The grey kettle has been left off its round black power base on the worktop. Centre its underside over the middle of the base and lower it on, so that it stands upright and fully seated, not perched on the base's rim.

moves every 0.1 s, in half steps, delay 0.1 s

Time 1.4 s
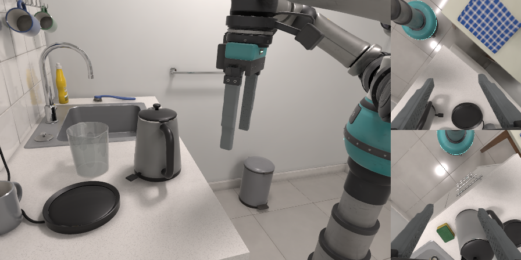C523 R532538428499600499454499411080e587488467 L520540343499600500454499411080e565495294

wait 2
L499502497500498500500
L499504494502496501500
L500508493503492499500
L499512490504488498500e506512492
L498516489504486498500e507516490
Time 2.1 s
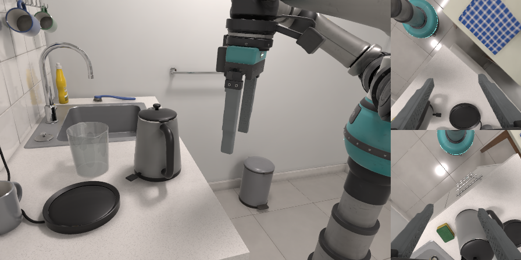C523 R532538428499600499454499411080e587488467 L520542341500600501458501409080e565497293

L499518490506484499500e506524487
L499522490506484499500e505532486
L498526492506482499500
L498532496507482497500
L498534503508482496500e497542491
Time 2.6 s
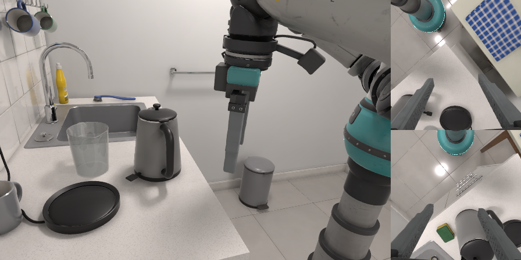C523 R532538428499600499454499411080e587488467 L519548339500600507473507404080e566504290

L498534511508482496500e488546497
L495534518505484496500e483546500
L495534525505486496500e478544504
L495534533505488496500e477542509
L493530539504490498500e471540514
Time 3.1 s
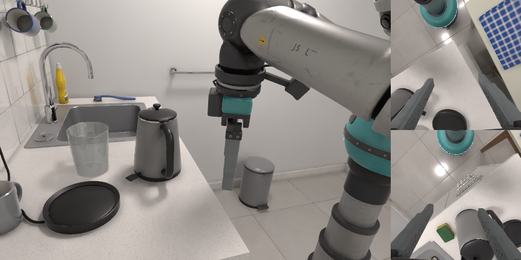C523 R532538428499600499454499411080e587488467 L518557344503599513487513402080e563516290

Re502500501 L494526544501492498500e468534519
L491520549500494500500e463526523
Re500500500 L489516555498494503500e460518531
L490514554495496504500e457510531
L491506549494496506500e462504532
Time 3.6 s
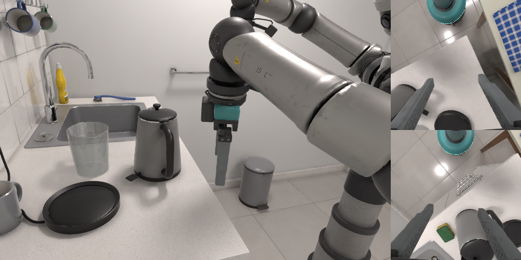C523 R532538428499600499454499411080e586488467 L516563357502599513494513401080e554524296

L490502547493498507500e462498535
L491498542492498509500e466490533
Re500498500 L490496539491498510500e469484532
Re501500498 L489492534491498510500e473480530
L490490529491498513500e478478529
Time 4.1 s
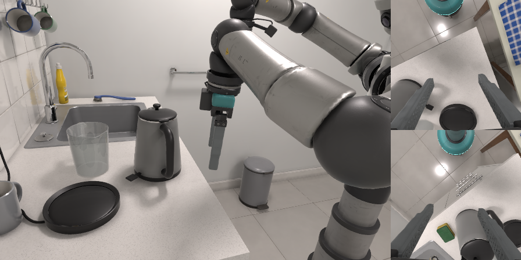C523 R532538428499600499454499411080e586488467 L513563369493600505495504400080e544523305

L489488524491498513500e481476528
L489488519491498513500e484476523
L491488513492498512500e487478523
L492490512493498510500e490478518
L493492507496498507500e493486514
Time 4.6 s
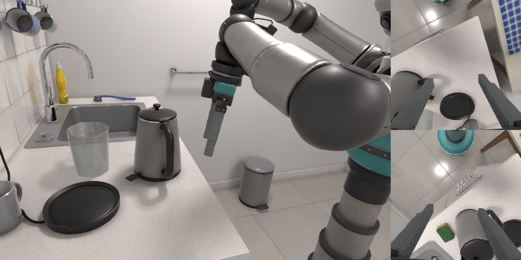C523 R532538428499600499454499411080e587488467 L511560374481598496498496400080e539516312

L494492506497498505500e495488511
L496496502498498503500e497490508
L499498502
hold
hold
R511492512 L495512518501496503472
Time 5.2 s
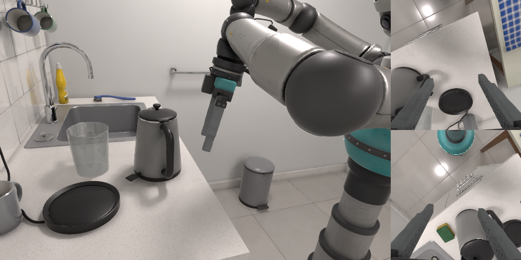C523 R532538428499600499454499411080e587488467 L510558375478597494499493400080e538513314

R525484524 L489524538498490506500
R540474541 L481532560498480511500
R552466552 L478538572500472514500
R559460556 L477542574499468516500
R559460556 L478542572499466516500
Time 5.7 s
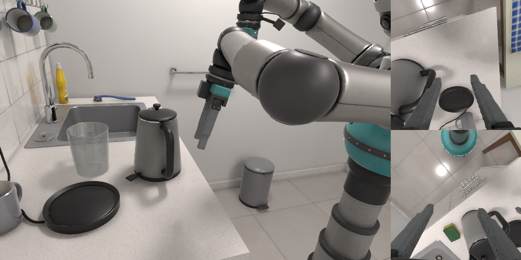C523 R540533436499600499454499411080e594486475 L506565387472595489514493401052e532515326

R552464552 L476540571500470514500
R545470545 L479538568501476513500
R534478532 L483530554502484508500
R523486523 L490520537499492504500
R511492512 L493512517
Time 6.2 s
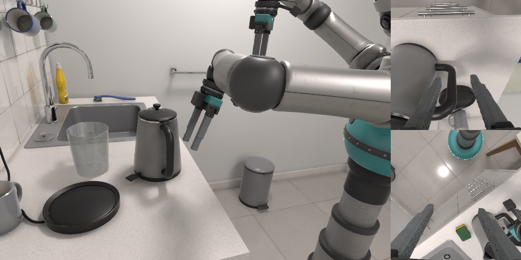C523 R553524449499600499454499411080e607484484 L500575405465592481538496408052e527519348

hold
L500500500
hold
R500500500 L498500499
L486510493
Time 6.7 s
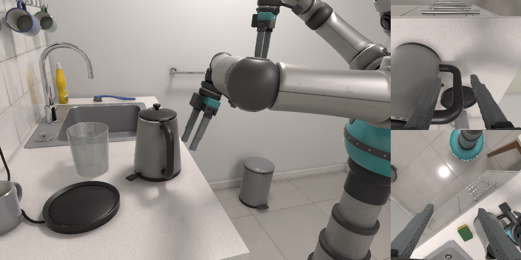C523 R555523450499600500454499411080e608484485 L500576407464591480539496408052e527519351

L471524485
L460538480
L454544476501500503500e500514486
L455542477
L462536482
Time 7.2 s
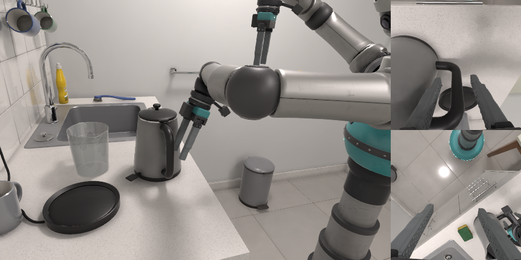C523 R555523450499600500454499411080e608484485 L491584403464591480539496408052e527522349

L472528488
L481518492
L492510494
hold
hold
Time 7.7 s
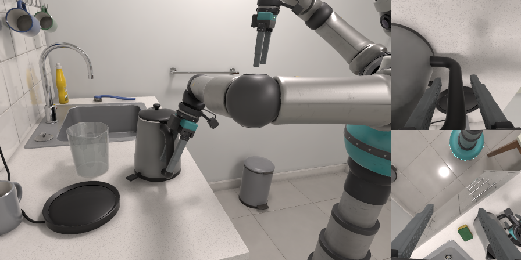C523 R555523450499600500454499411080e608484485 L485590400463591480539496408052e527525348

L499498502500500500460
L499498502500500500460
L500500500500500500460
L500500500500500500460
hold
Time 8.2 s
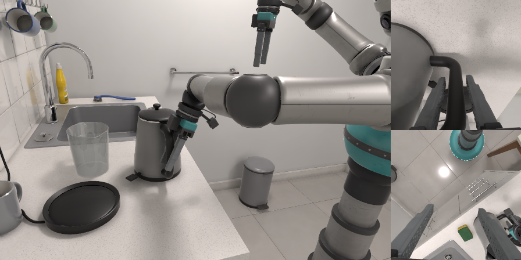C523 R555523450499600500454499411080e608484485 L485590400463591480539496408031e527525348

hold
hold
hold
hold
hold
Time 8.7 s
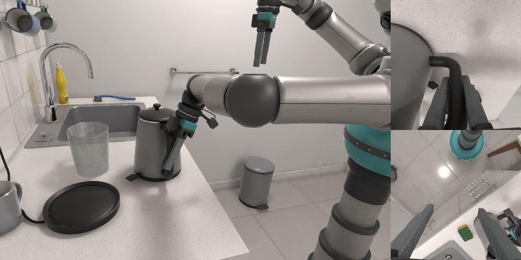C523 R555523450499600500454499411080e608484485 L485590400464591479539494408023e527525348

L501482503
L501460498504498501500
L496436485505492503500
L493424464507486504500
L485448432505478503500e507478447
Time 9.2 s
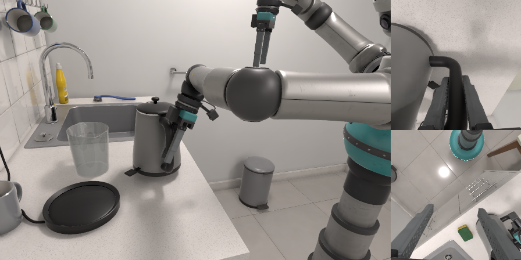C523 R555523450499600499454499411080e608484485 L485582397465591476542493410023e527523347

L474478406505472503500e511488433
L465496394503466502500e513498438
L455496402505462503500e510498456
Re504494498 L441496417505462503500
L428496428504466505500
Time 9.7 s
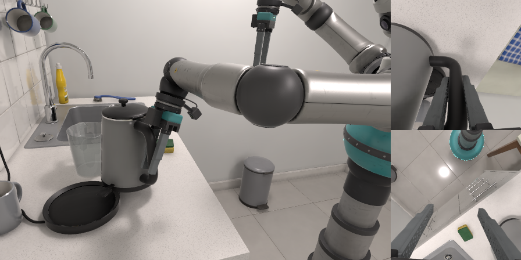C523 R555523450499600500454499411080e608485485 L476578371474591467567493426023e529520335

L424498444503474507500
L428500456504482508500
L444502472504492508500
L462506482503498507500
L478504493
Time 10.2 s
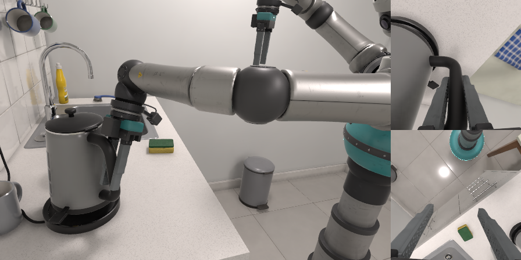C523 R554523450499600500454499411080e609484485 L459579358481591463580493441023e527521342

hold
hold
L499494504506500506500
L498494503507500507500
hold
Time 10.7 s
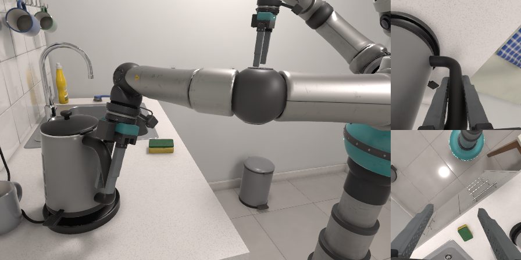C523 R554523450499600500454499411080e609484485 L457580357480591464580494440023e527522344

hold
L499494502503500507500
hold
L499498502
L501508503506498506500
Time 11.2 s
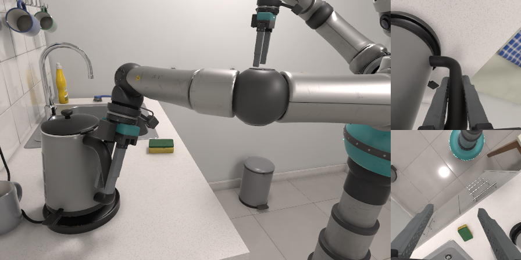C523 R554523450499600500454499411080e609484485 L457580357479591464580495440023e527522342

L502518501
L500520500504500505500
L499516502
L498510503
L498504503
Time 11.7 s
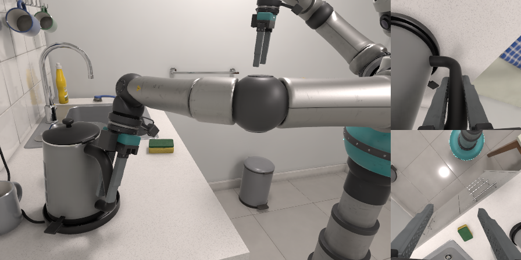C523 R554523450499600500454499411080e609484485 L457586357478591464580496440023e527525342

hold
L499500502
hold
hold
L497504501498500499529
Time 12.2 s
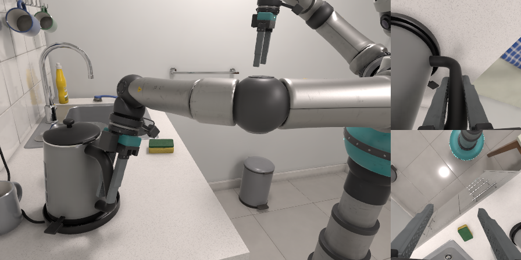C523 R555523450499600500454499411080e609484485 L457586357478591465580497440023e528525341

hold
L500506500
L501502498502500501500
L501500498
hold
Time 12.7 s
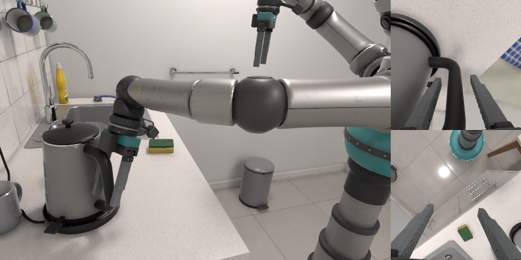C523 R555523450499600500454499411080e609484485 L457587357478591464580496440052e527525343

R500500500 L504494505
L512482515
L522464532
L532450548
L540440558
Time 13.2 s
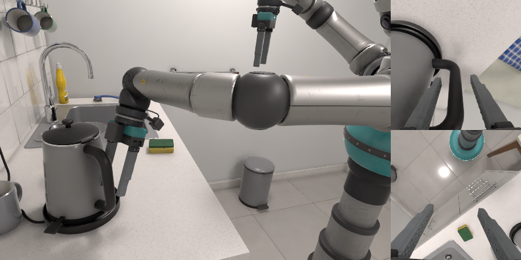C523 R555523450499600500454499411080e609484485 L461581362478591464580496440052e527524342

L544436561e498466513
L538440555e499464519
L528454541
L518474524
L508488510
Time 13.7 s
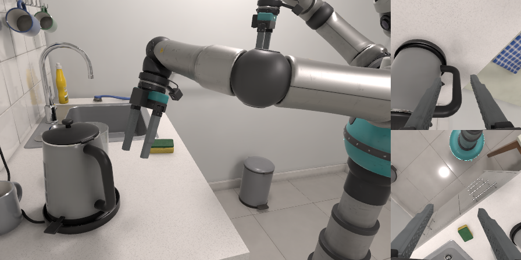C523 R555523450499600499454499411080e609484485 L470567376478591464580497441052e527516345

hold
hold
hold
hold
hold
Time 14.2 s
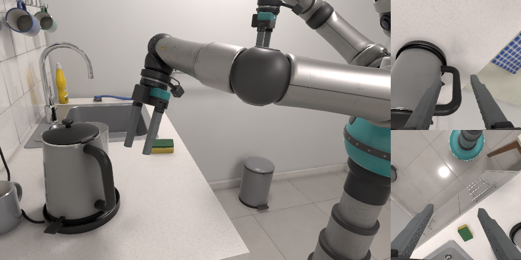C523 R555523450499600500454499411080e609484485 L471566376478591465580496441052e527515346

hold
hold
hold
hold
hold
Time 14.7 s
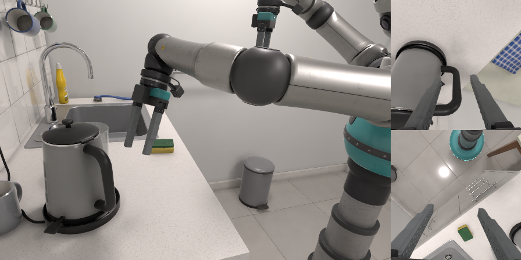C523 R555523450499600500454499411080e609484485 L471566376478591465580496441052e527515346

done
